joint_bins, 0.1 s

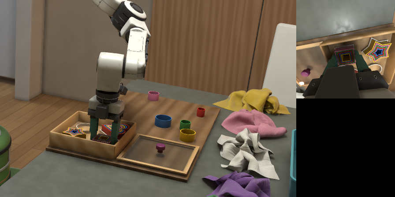R joints -13 59 94 73 -61 -78 16, 750 -270 50, 0 0 -100, -99 -15 0, 54. Torso joints 505. Base. Camera 1384 -1466 643, -37 87 -32, 90 42 11

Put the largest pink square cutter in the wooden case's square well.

128 128 128 128 128 128 128 184 128 128 128 128
